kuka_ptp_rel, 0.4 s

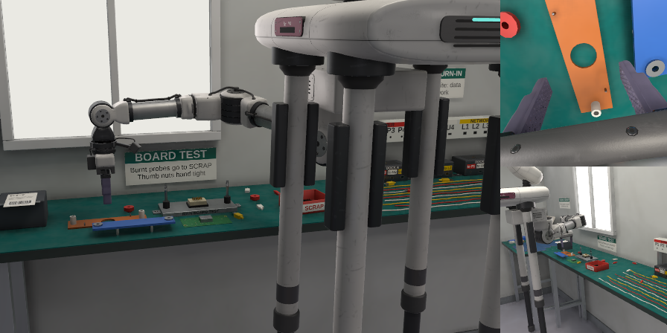R joints -19 97 -95 73 98 -88 2, 593 508 80, 1 0 -100, -100 0 -1, 75. Torso joints 590. Base. Camera -933 565 520, 93 -28 -23, -29 -96 1

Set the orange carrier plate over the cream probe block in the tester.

PTP_REL {A1 -0.20, A2 -2.78, A3 -2.82, A4 0.16, A5 -1.86, A6 3.53, A7 0.24}
